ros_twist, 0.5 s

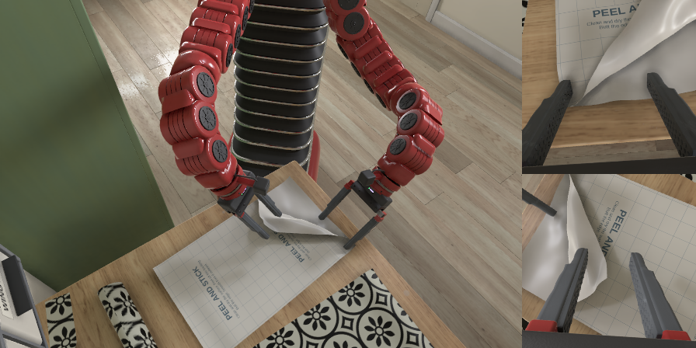R 679 101 892, 2 53 -85, 93 -32 -18, 44. L 627 251 815, 50 -50 -71, -71 -70 -1, 80. Camera 1039 149 1595, -56 -11 -82, -19 98 0

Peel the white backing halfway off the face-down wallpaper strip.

right_twist: {linear: {x: -0.011, y: 0.026, z: 0.018}, angular: {x: 0.00, y: 0.00, z: 0.00}}
right_gripper: {position: 0.044}
left_twist: {linear: {x: 0.000, y: -0.001, z: 0.000}, angular: {x: 0.00, y: 0.00, z: 0.00}}
left_gripper: {position: 0.080}
